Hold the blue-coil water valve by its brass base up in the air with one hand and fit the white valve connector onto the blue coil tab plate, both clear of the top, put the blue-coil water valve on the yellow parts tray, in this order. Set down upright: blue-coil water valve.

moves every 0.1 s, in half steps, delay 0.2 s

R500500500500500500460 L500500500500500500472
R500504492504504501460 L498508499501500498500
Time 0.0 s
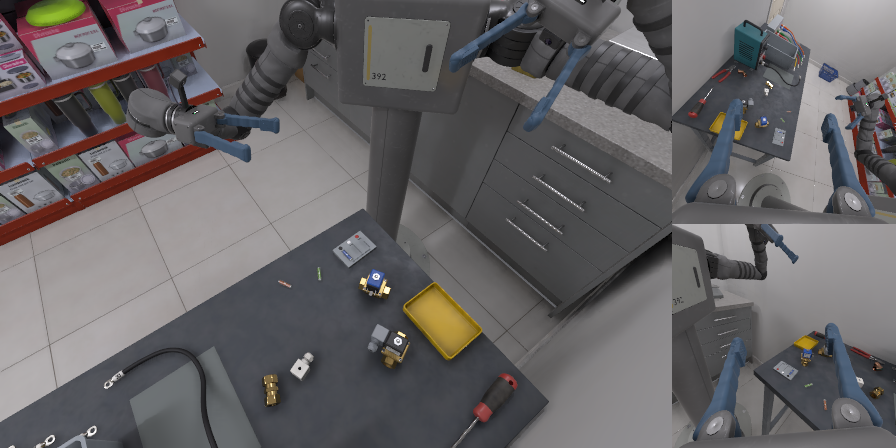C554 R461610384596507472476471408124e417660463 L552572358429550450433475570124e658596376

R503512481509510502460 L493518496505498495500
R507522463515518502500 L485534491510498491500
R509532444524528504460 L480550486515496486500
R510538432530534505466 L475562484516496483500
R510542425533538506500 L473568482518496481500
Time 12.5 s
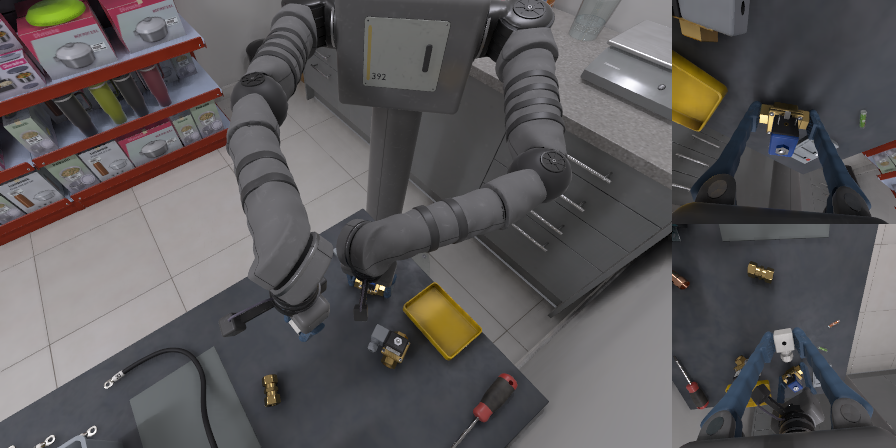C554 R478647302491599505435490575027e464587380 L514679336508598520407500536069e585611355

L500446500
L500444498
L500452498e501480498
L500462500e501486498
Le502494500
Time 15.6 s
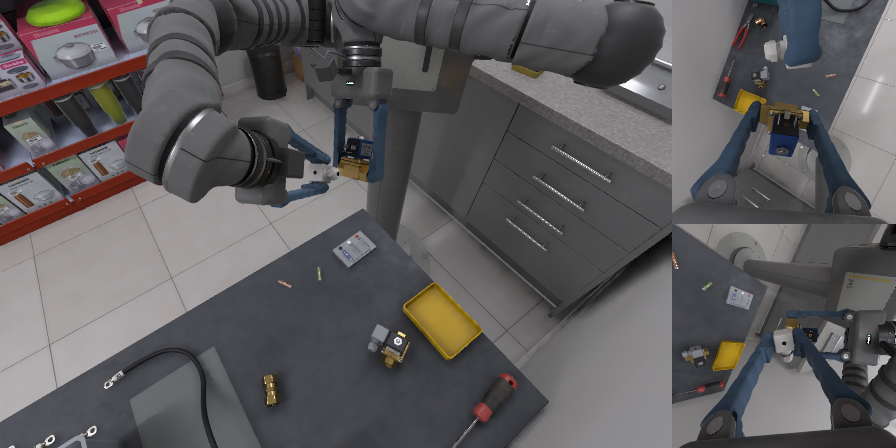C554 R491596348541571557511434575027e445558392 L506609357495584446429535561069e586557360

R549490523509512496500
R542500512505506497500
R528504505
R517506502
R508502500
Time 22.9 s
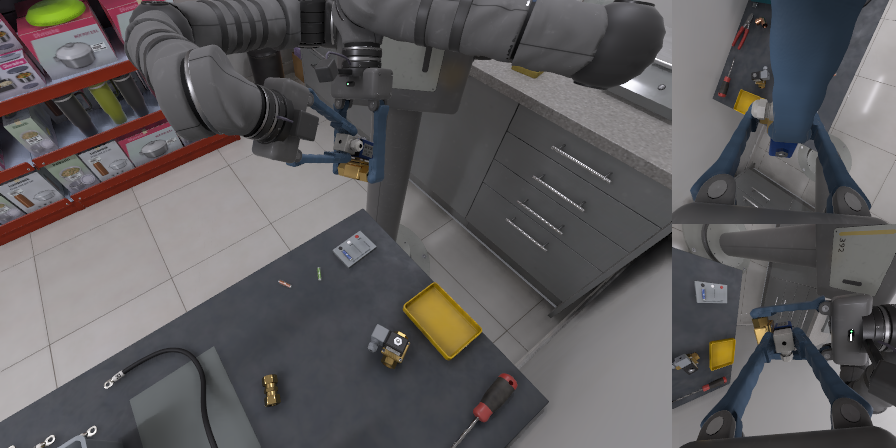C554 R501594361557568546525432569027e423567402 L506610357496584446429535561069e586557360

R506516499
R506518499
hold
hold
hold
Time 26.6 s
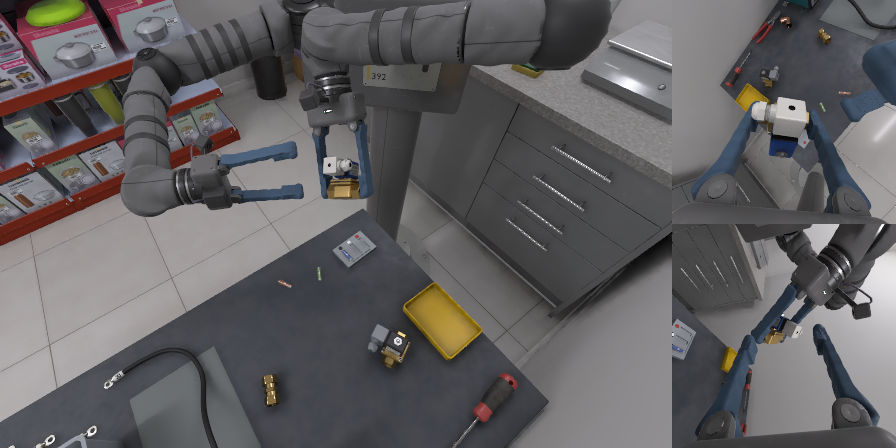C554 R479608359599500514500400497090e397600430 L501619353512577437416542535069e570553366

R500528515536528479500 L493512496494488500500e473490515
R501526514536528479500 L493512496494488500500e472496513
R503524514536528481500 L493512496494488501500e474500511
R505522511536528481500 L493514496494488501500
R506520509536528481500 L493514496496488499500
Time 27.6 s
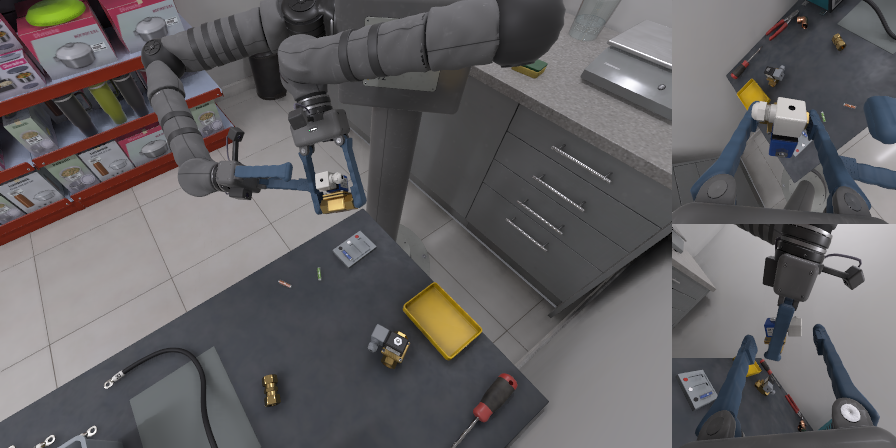C554 R480618364592476469463418456090e389606456 L498626351523572435412544517069e559554370

R560490477509506496500
R569486470
R571484470
R562486474
R548488480
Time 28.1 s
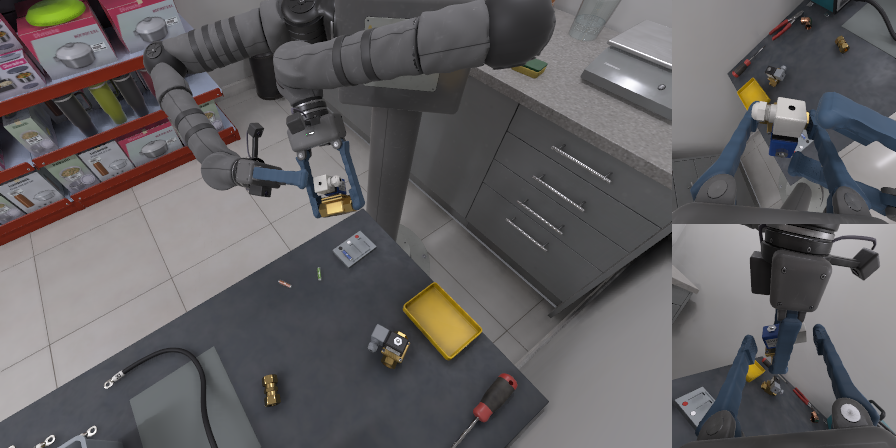C554 R488618361588475459456426450090e390608454 L497627351525571434411544513069e557555371

R530492488
hold
hold
R500500500500500500460
R500500500500500500460
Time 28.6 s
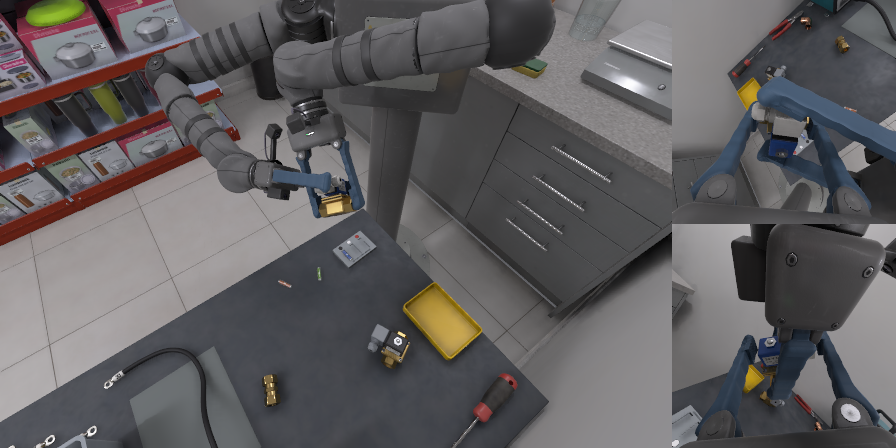C554 R499616356588475458455426450090e392611447 L497627351525571434411544513069e557555371

R500500500500500500460
R500500500500500500460
R502502501500500500460
R500500500500500500460
R500500500500500500460
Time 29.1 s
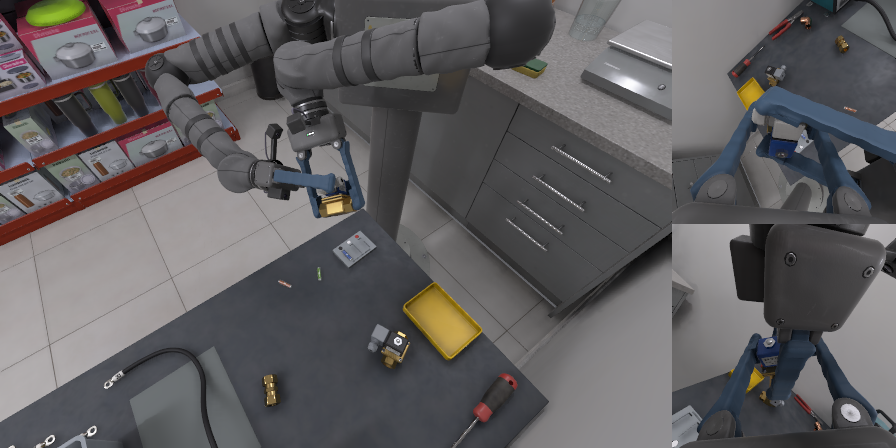C554 R499616356588475458455426450064e392611447 L497627351525571434411544514069e557555371

R500500500500500500460
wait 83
R500500500500500500526
hold
hold
hold
hold
hold
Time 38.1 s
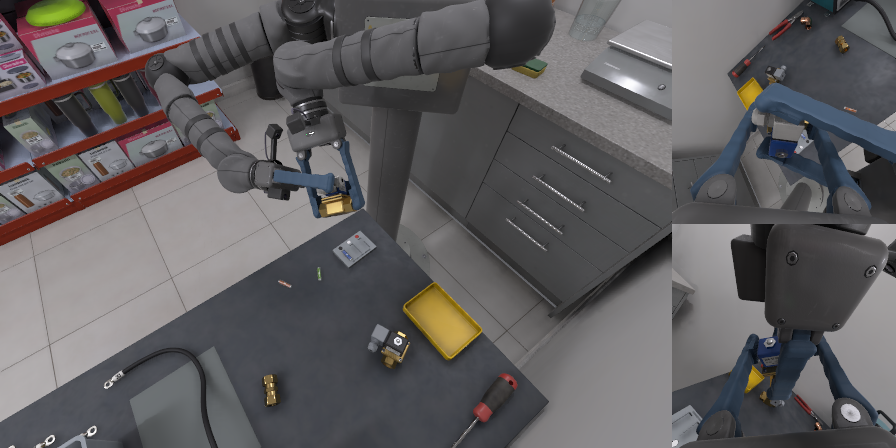C554 R499616356588476459456426450088e392611447 L497627351525571434411544513069e557555371

R496502501
R481508505
R459518508
R434530515
R412540518
R397544518
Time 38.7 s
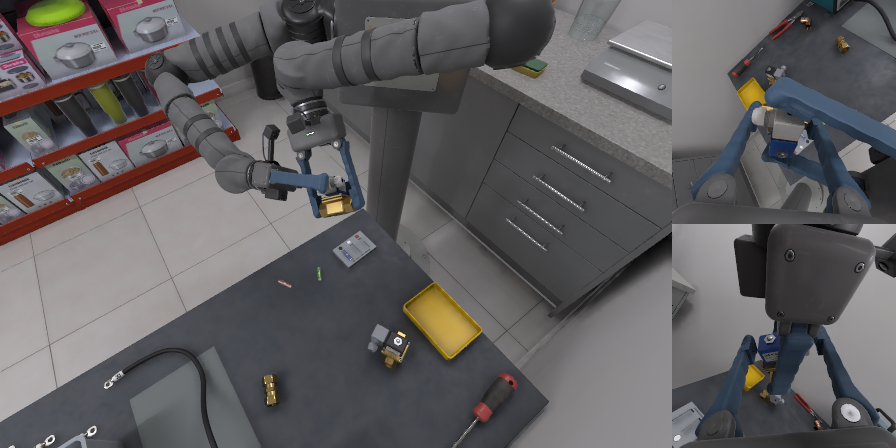C554 R496617357588476459456426450090e392610449 L497627351525571434411544513069e557555371

R388542514 L502500500502500500500
R379532504 L514508490508502500500
R377522494 L530516480516504500500
R391512486 L553528464529508499500
R414506485 L569538454539510498500
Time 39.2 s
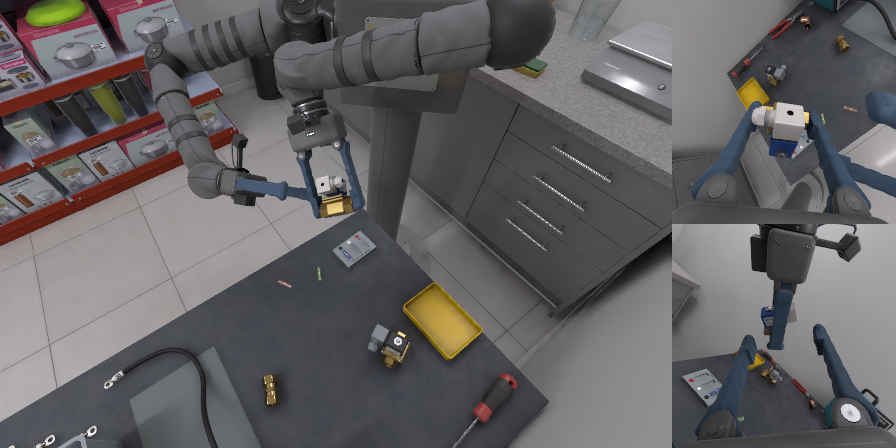C554 R476625360588476458455426450090e389608458 L498627350525571435411544514069e557555370

R448500488 L579544447545512499500
L585546445548512500500
R491498496 L585546445549512500500
L585544445548512500500
L585544444548512500500
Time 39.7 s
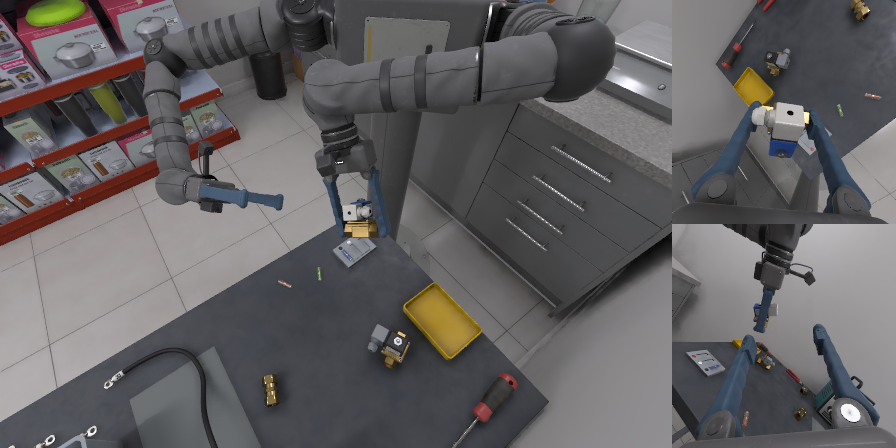C554 R460626358588476459456426449090e389607459 L511635341522586454413539531069e578563360

L585544444548512500500
L587544445548512500500
L585544444548514500500e560544491
L585542444546514501500
L585544445545512499500
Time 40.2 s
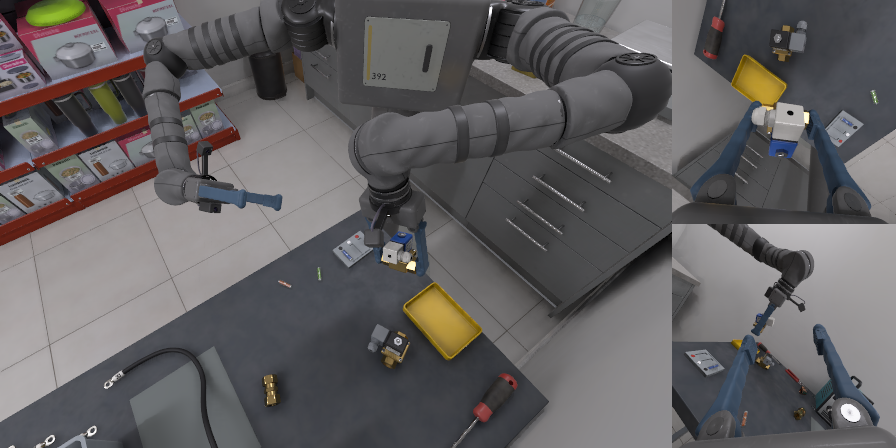C554 R459626357588476459456426450090e389607459 L528645330519597484417525549069e597572355

L582546448543512499500
L573550453539512498500
L559560463531510500500
L541566473522506498500
L523564486512504499500
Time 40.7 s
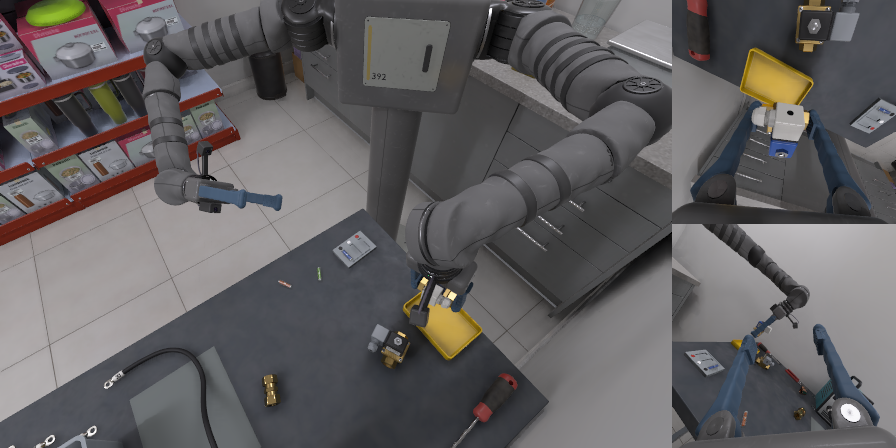C554 R459626357588476459456426450090e389607459 L544654320519597511421508561069e603580354

L511552493
L503532497
L501516498
L500504498
hold
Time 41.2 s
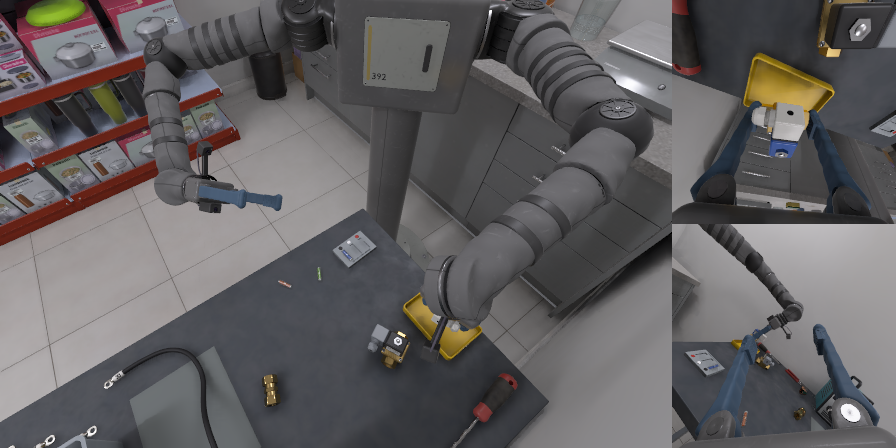C554 R459626357588476459456426450090e389607459 L551667315520595523424500565069e600587353

hold
L498498500
L500506500
L500516500502500500500
L500530500
L499540502
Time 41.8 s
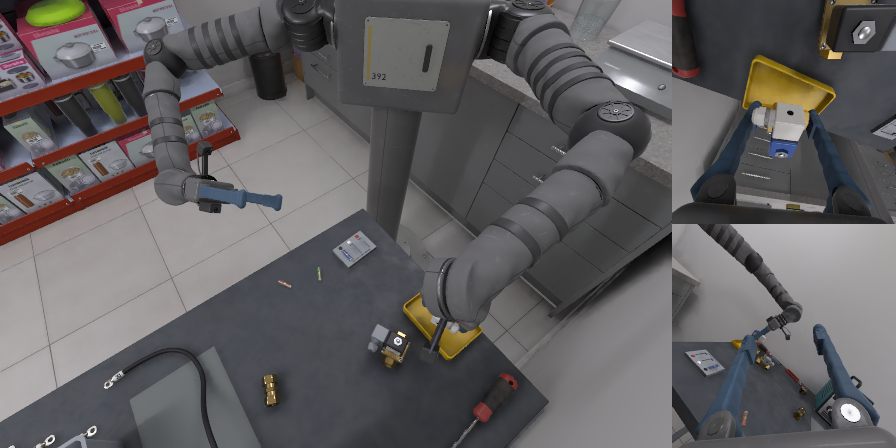C554 R459626357588476459456426450090e389607459 L551668315520595523424501565069e600588353

L498544500
L500540500500500500500
L500530500
L500520500500500500515
L500510500
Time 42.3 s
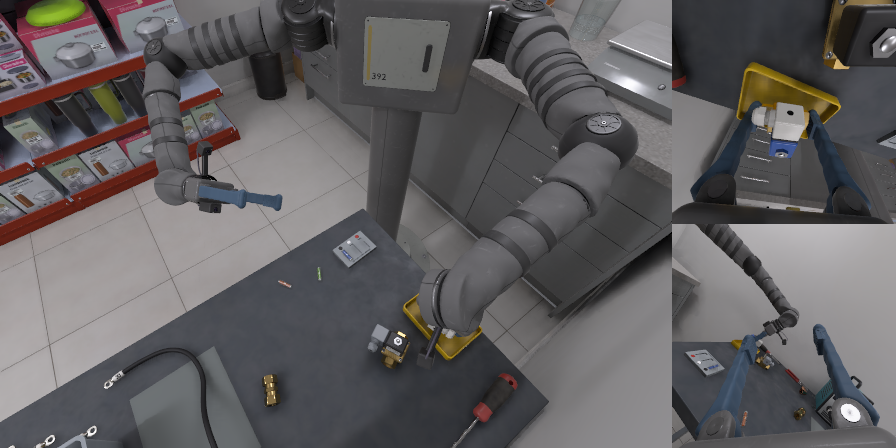C554 R459626357588476459456426450090e389607459 L551676315521595524424500565069e598593353

hold
hold
hold
hold
hold
hold
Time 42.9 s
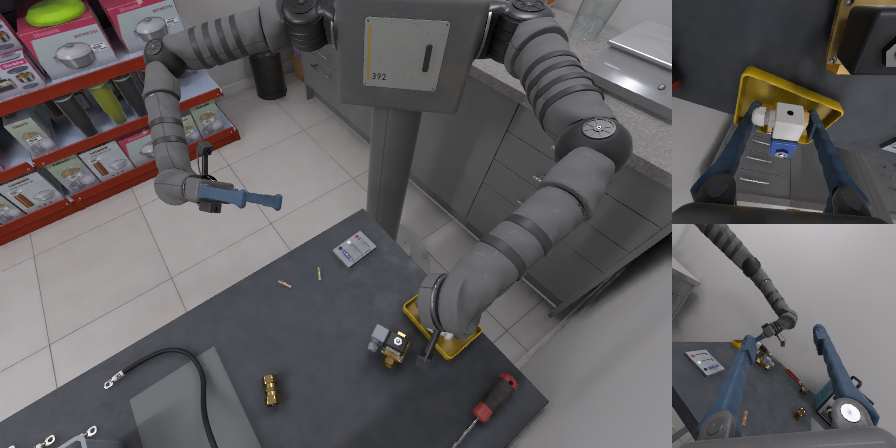C554 R459626357588476459456426450090e389607459 L551678315520595524424500565072e598594353

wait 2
L500488498
L497470497
L494444493
L491422490
L488404486
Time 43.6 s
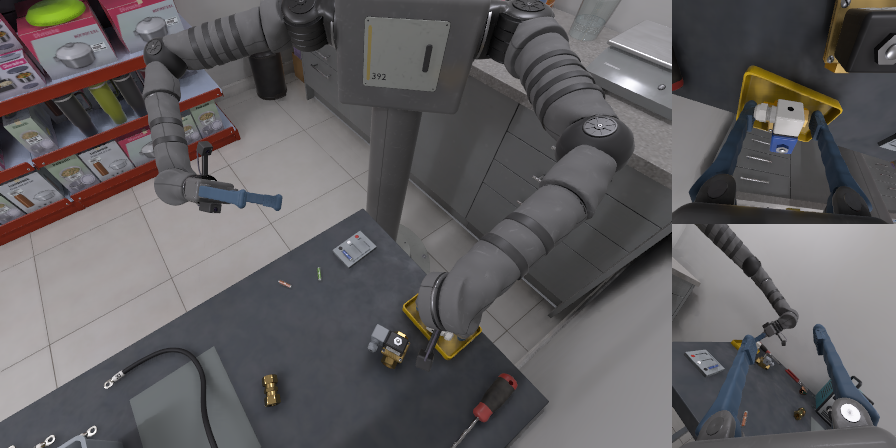C554 R459626357588476459456426450090e389607459 L550676315521595524424500565084e598593353

L488392486
L486382487
L486378485
L486390487
L489412490
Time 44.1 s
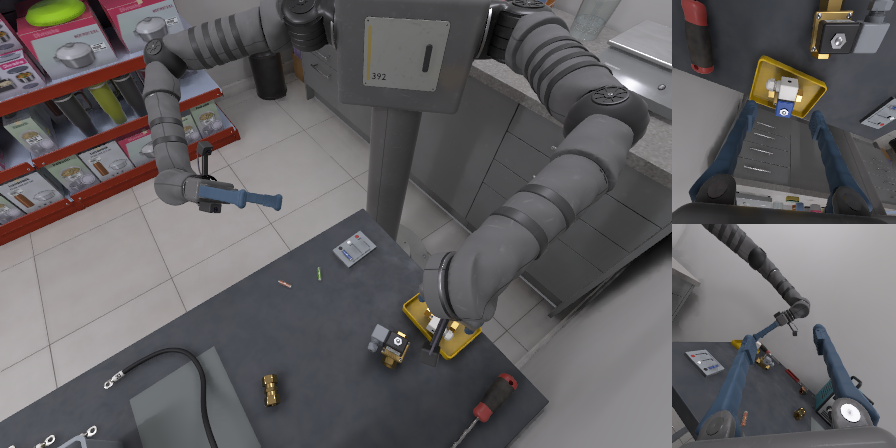C554 R459626357588476459456426450090e389607459 L548655312520595524424500565084e595582353

L494446493
L497472497
hold
hold
hold
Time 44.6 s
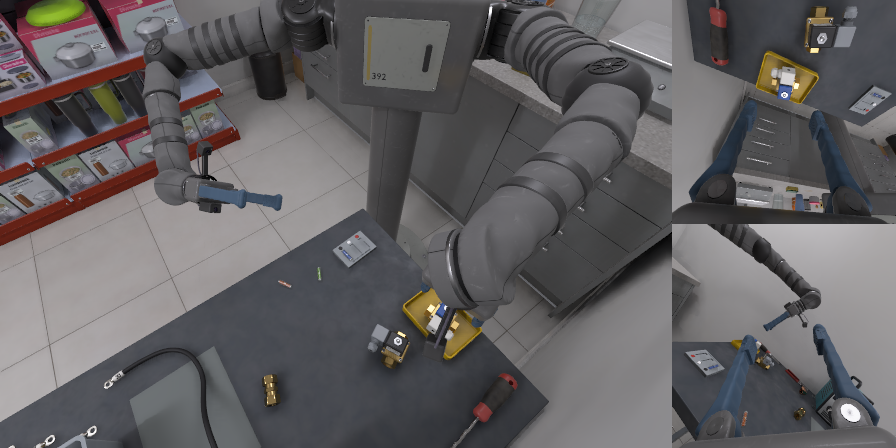C554 R459626357588476459456426450090e389607459 L546641310520595524424500565084e591572355

hold
hold
hold
hold
hold
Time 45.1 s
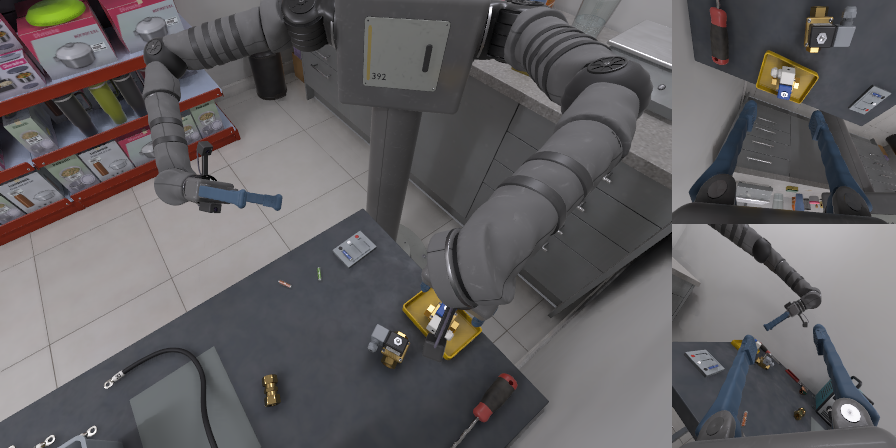C554 R459626357588476459456426450090e389607459 L546641310521595524424500565084e590572355

hold
hold
hold
hold
hold
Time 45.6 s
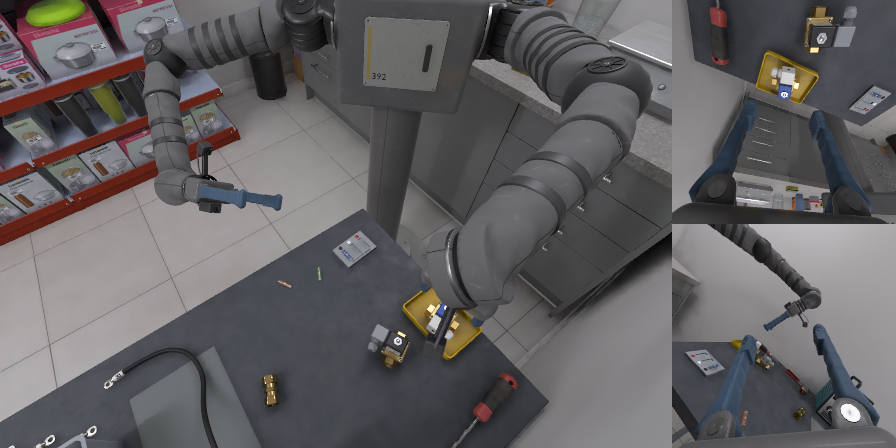C554 R459626357588476459456426450090e389607459 L546641310521595524424500565084e590572355

done
